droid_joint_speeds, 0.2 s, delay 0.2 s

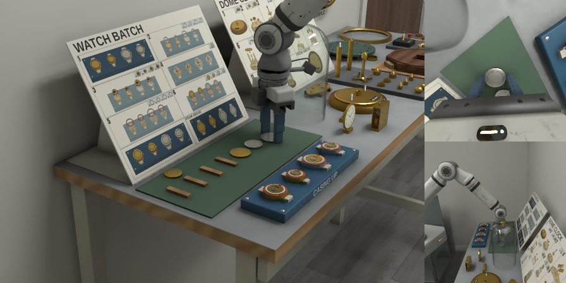R joints -22 44 96 0 40 -55, 589 211 18, -1 0 -100, -97 23 1, 48. Torso joints 530. Camera -326 1073 565, 73 -55 -41, -61 -80 -1

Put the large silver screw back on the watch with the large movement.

[-0.07, -0.24, 0.16, -0.02, 0.09, -0.94, 0.66, 0.000]
